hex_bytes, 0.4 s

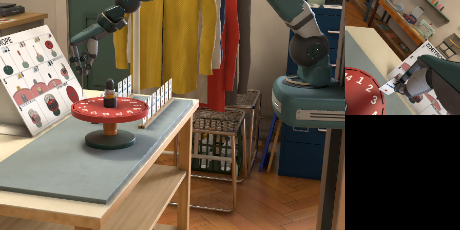R -246 344 1586, -7 100 -6, -100 -7 -2, 0, tips 15 38 125, 17 52 126, 6 44 69. Camera 541, 1 28 96, 100 -2 0

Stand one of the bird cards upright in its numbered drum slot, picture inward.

AF38CA87A7C7844739FFF800800800800800800800800800
